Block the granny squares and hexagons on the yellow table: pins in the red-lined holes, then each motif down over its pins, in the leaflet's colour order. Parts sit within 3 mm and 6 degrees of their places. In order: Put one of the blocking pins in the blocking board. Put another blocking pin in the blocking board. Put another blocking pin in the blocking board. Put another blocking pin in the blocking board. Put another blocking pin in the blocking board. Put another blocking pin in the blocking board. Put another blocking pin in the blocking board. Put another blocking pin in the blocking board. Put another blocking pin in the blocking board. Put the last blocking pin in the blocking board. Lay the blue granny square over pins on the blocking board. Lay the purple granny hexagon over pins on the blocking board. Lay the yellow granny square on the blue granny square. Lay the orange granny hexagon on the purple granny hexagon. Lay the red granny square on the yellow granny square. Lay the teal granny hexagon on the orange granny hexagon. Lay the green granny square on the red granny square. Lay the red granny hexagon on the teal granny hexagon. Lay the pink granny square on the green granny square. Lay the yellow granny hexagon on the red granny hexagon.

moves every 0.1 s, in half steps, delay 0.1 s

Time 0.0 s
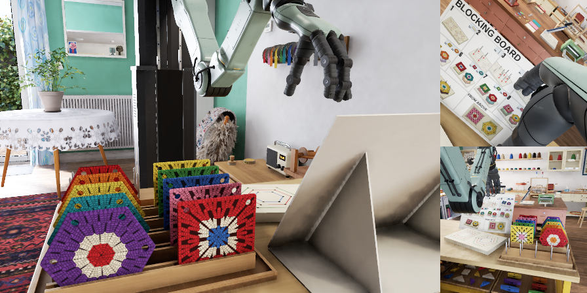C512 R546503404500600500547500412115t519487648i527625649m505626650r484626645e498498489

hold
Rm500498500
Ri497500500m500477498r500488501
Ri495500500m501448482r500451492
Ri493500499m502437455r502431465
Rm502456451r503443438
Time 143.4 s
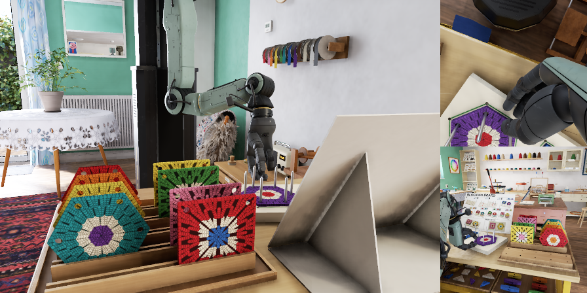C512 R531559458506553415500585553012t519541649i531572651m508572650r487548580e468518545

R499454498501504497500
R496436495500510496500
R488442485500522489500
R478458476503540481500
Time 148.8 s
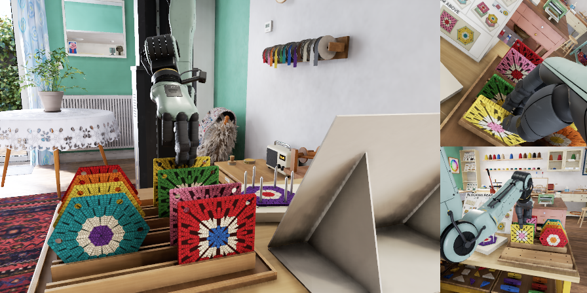C512 R482539416500600500533500405001t519545649i531565651m508566649r487550569e470516522

R504400500501496504500r500501499
R512410504500492506500
R532442511500482515500
R555474519499470526500
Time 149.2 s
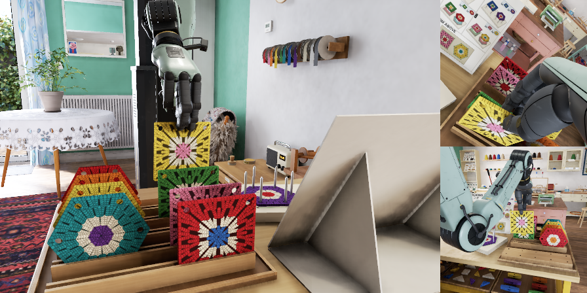C512 R483519417498600499536500407001t519545649i531565651m508567649r487551567e470514512

R577494528499458537500
R590506533496450545500
R594510536494446545500
R590510538496444545500
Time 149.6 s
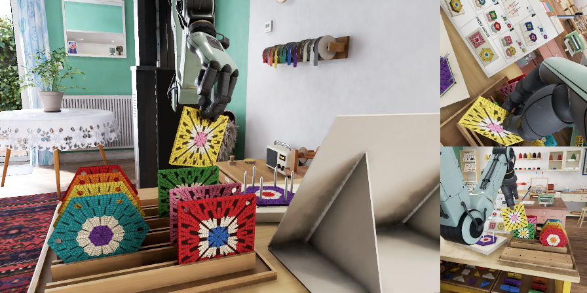C512 R498516422472596492560511421001t519545649i531565651m508567649r487551567e478513511

R588510538496444545500
R590512538494444545500
R588514538492442546500
R589514540491440549500
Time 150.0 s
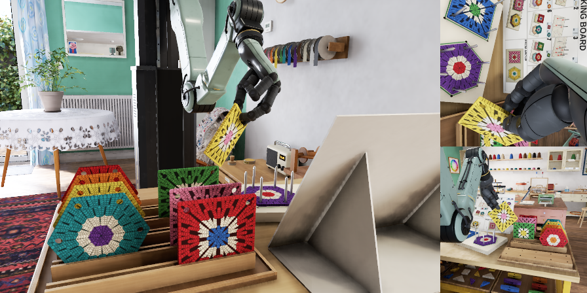C512 R514518429450582473579531447001t519545649i531565651m508567649r487551567e487513515

R590514542489440549500
R590514542489438549500
R588516543488436552500
R588516543487434555500
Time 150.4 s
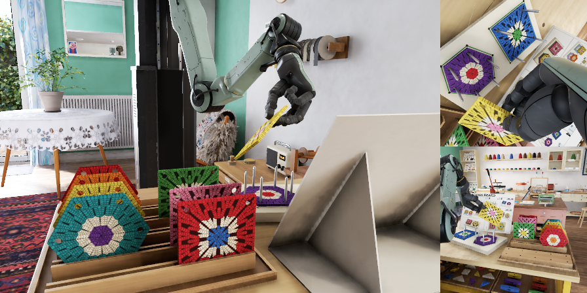C512 R537520437443553438576564486001t519545649i531565651m508567649r487551567e494513522

R585524542485436555500
R583540543483436554500
R580562540483438554500
R578588536480440553500
